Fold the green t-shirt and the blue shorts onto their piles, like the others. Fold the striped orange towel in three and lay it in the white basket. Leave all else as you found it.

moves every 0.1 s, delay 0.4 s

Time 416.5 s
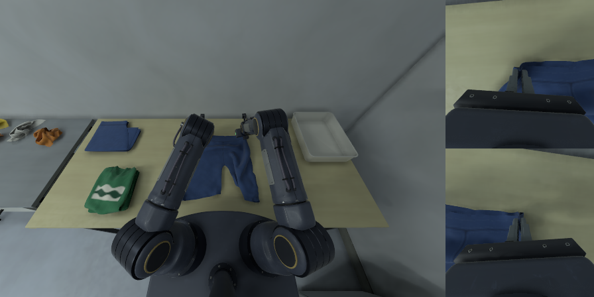C556 R535699414500587549598490516004e538590331 L470699414500587549599508487008e480595328 E500555

hold
E500501
E500511
E500525
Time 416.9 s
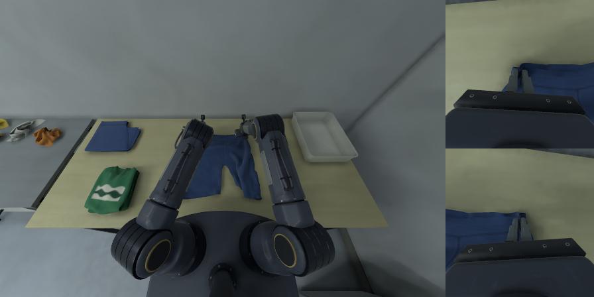C556 R535701417500587550598490516004e538594333 L470702416500587550599508487008e479598329 E500555

E500532
hold
hold
hold
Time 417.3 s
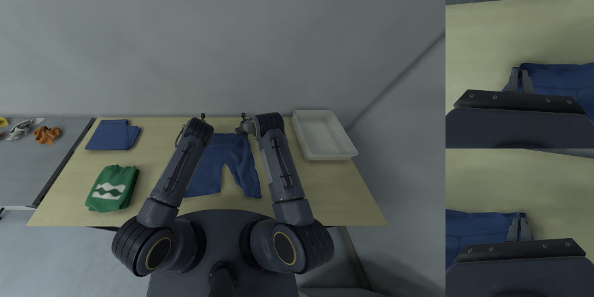C558 R535701417500587550598490516004e538593333 L470701417500587550599508487008e479598330 E500557

hold
hold
hold
hold
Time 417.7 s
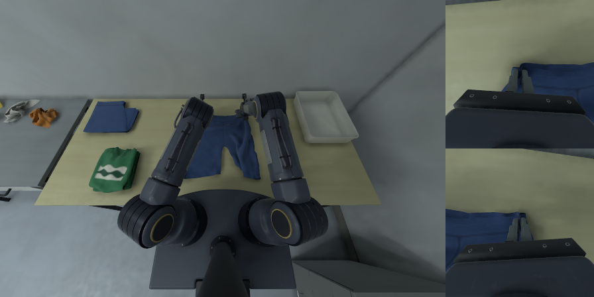C563 R535699419500587550598490516004e538592335 L470700418500587550599508487008e479596331 E500562

R500503500 L500503500
R500507501 L499507501
R500506501 L499506501
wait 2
R502502499500500500510 L498501499500500500506
R503502499500500500514 L496501500500500500512
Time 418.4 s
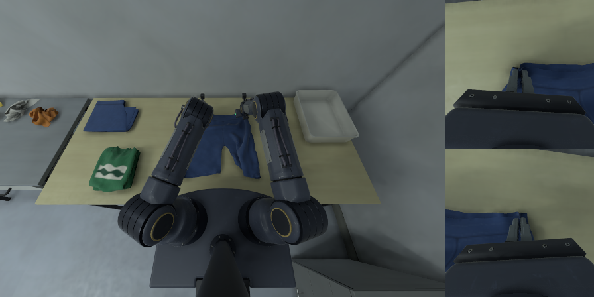C562 R535701420500586550598490516004e538594335 L470701419500587550599508487008e479598332 E500562

R505502499 L495501500
R505502499500500500521 L495501499500500500519
R504501499 L496502498
R503501498499500500507 L496502498500500500506
R504501499 L495502499
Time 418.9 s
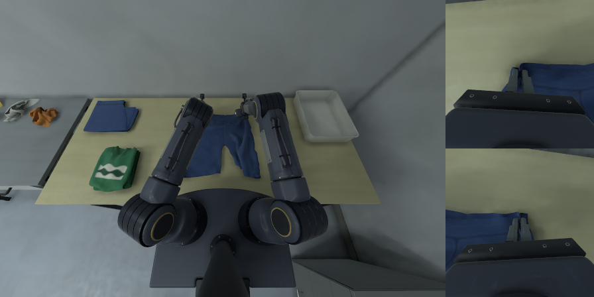C562 R535701420500586550598490516008e539594335 L469701420500586550599508487014e478598332 E500562

R504502499500500500507 L496502499499500500506
R505501499 L495502498
R504502499 L495502498
hold
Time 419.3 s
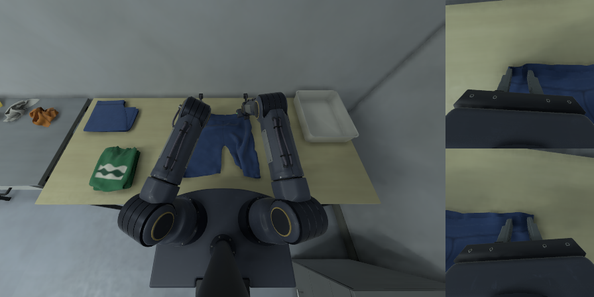C562 R537701420500587550598491516032e541594336 L468701420500586551599508487033e477597333 E500562

hold
hold
R502492498 L498492498
R502481497499499499500 L497481497
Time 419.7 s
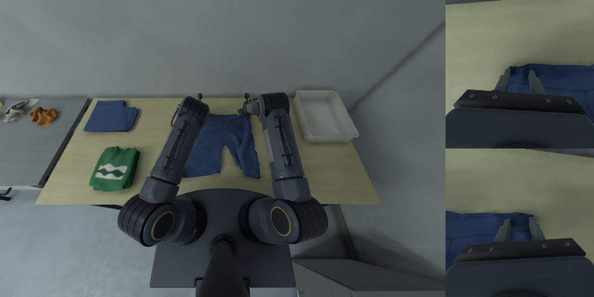C562 R538701420499586551598491516039e542594336 L466701420501586550599507487039e475597333 E500562

R503468496499498499500 L497468496500502501500
R503463494499496499500 L496464494498504502500e502475493
R507465489497492498500 L492467491496509503500e495475494
R512472483494487497500 L487474486495513503500e487476496
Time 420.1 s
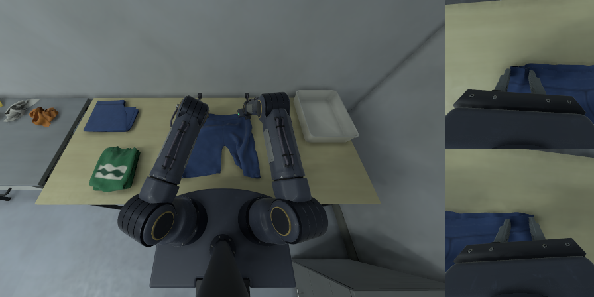C563 R539699420500587550598491516039e543591335 L466699419501587550599507487039e475594332 E500562

R518474475494485496500 L480476480494515503500e479473496
R522474469494486496500 L476475476494515504500
R523474465494487497500 L473476473494514504500
R524475464494487497500 L472478472494514503500
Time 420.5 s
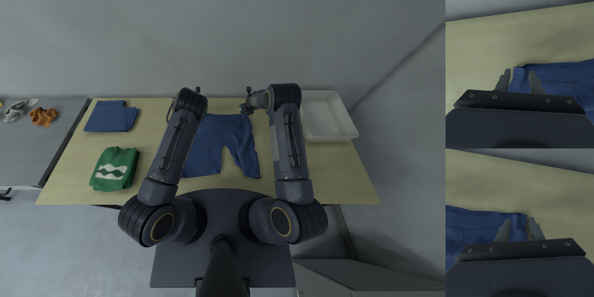C563 R541686417498588547596489525039e550578331 L463686417502588547597510477039e473582330 E500562

R524477462494487497500 L470478471494513503500
R523480460494488497500 L469479470495513503500
R521482457494487497500 L470481468495514504500
R518485456494486497500 L470483467494515504500
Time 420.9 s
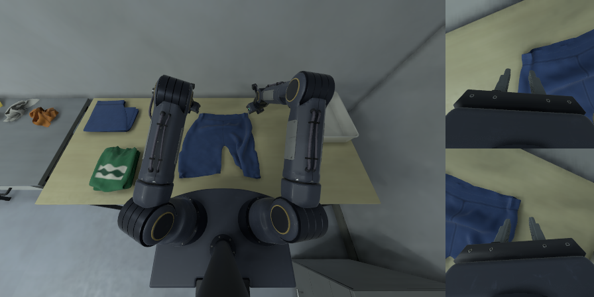C563 R550675404493592538589488545039e563565323 L453676407507592538589512456039e463570326 E500562

R514491455494485497500 L471486467494515503500
R510496456495485498500 L473489468494516501500
R507499457495484500500 L476492469495516500500e478490490
R506499456495483501500 L476492468496517500500e479490489
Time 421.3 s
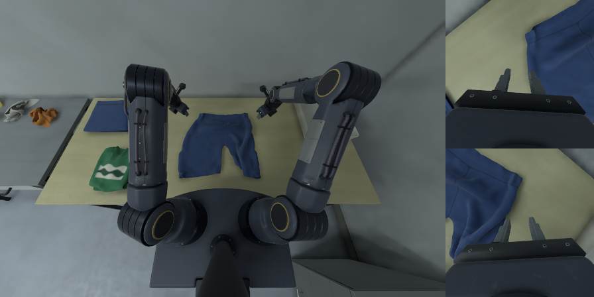C562 R559667387491595529578488562039e574555312 L441668395509595530578512439039e453559320 E500562

R505500455496483501500 L478493467496517499500
R505499455496483501500 L479494467496517499500
R505499455496483501500 L479495466496517499500
R505500456496484501500 L479495466496516499500
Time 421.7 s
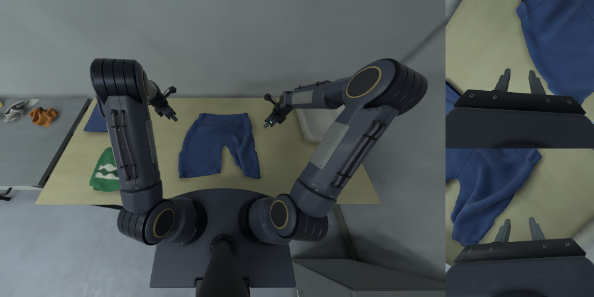C562 R563665369487597520561492578039e582550303 L430664382513597520561508421039e443553315 E500562

R504500454496484501500 L480496466496516499500
R504500454495484501500 L481497466496516499500
R503499462496486501500 L484498471496514499500
R502500473498490501500 L489499479497510499500
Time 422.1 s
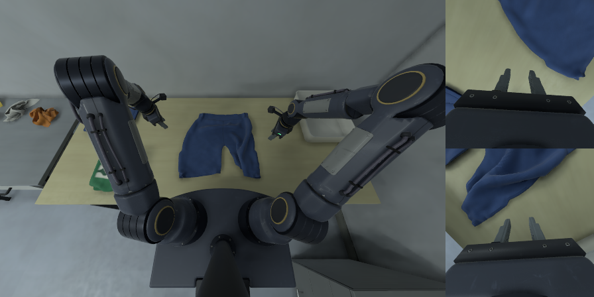C562 R565665351482598511540497592039e589547294 L421662368518598511540503408039e433550309 E500562

R501500485499494501500 L495499488
R501500494499498500500
hold
hold
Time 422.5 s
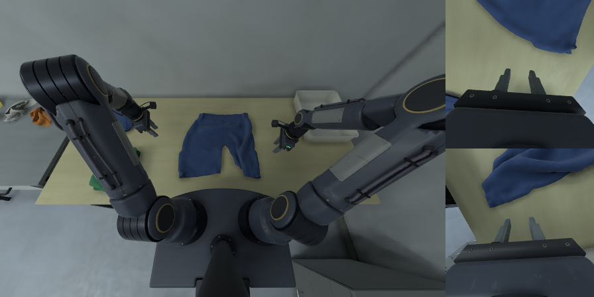C562 R567665334480598502520502598039e592545287 L413661356521598501519497402039e428548306 E500562

hold
hold
hold
R501499499
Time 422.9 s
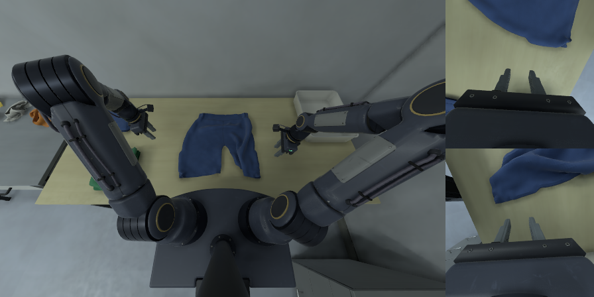C562 R567666332479598500517504599039e592545287 L413661354521598500517496402039e427548305 E500562

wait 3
R498502498 L509502497500501500500e506500502
R497504496500499500500 L520504495500501499500e509498501
R495506494500498499500 L533507492501501498500e511496499
R493508492501498499500 L541508490501501498500
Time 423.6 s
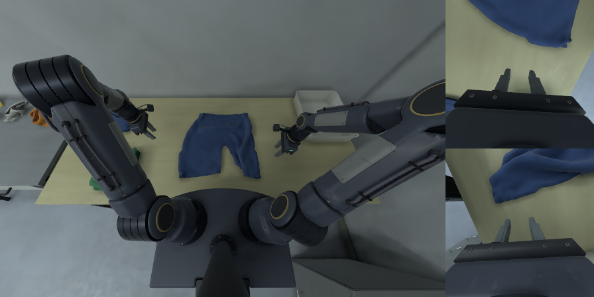C562 R567665332479598500517504599039e592545286 L413661354521598500517496402039e427548305 E500562

R492509492501498499500 L547509488501502498500
R492509492501498499497 L548509488501502497497
R492508492500498499500 L547509488501502497500
R492509492500498499500 L546510489500502498500
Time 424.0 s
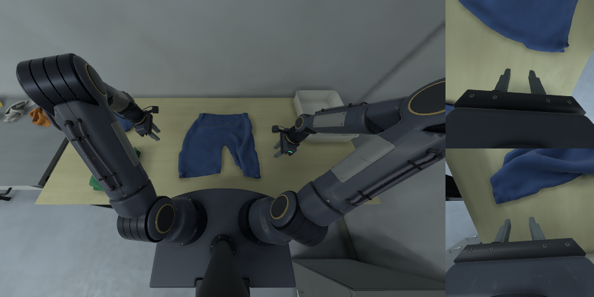C562 R566667330480598500515503599039e591545288 L422663352523597500516497401039e432546305 E500562

R492509492501497499500 L547510488500502498500e517500505
R492509492501497499500 L546509489501502497500e516501505
R492508492 L545509488501502497500
R492509492500498499500 L546509488500502497500
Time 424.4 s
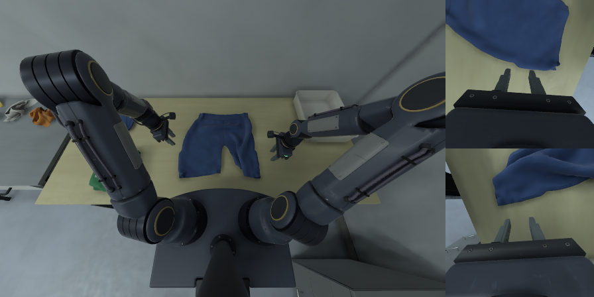C562 R562671327481598500512503599036e590546291 L442667347526597501513497401036e437545305 E500562

R493509492500497499500 L546509489500502497500
R492509493501497499500 L546509489501502497500
R492509493501498499500 L546509488
R492509492500498499497 L546509488501502498497
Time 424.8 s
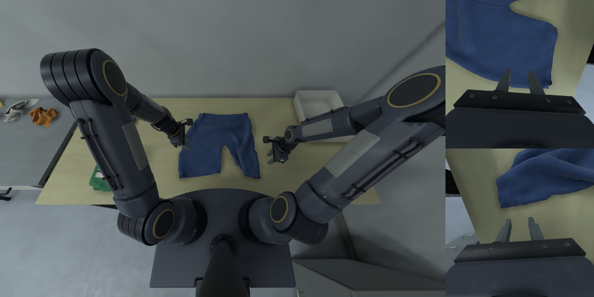C562 R559675324482598500509502600036e588547295 L461671343529596500510497401036e443546307 E500562

R492509492500498499500 L546509489501502497500e521509510
R492508492501498499500 L546509489501502497500
R492508492501498499500 L546509488501502497500
R492508493500497499500 L544509489501502497500
